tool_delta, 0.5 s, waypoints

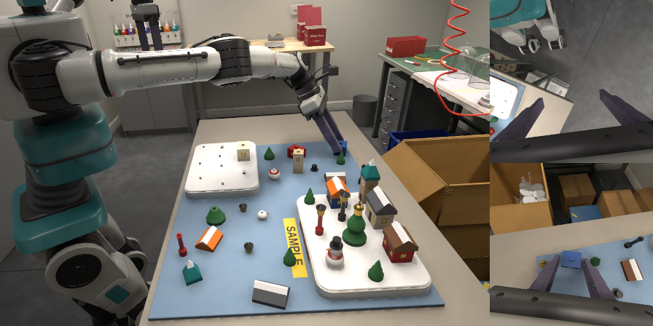R 247 433 820, 49 86 -17, -33 0 -94, 54. L -325 209 1092, 0 100 0, -55 0 83, 128. Base. Camera 473, -3 51 86, 100 6 0

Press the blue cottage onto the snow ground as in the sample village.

R497500506500500500448 B500500500
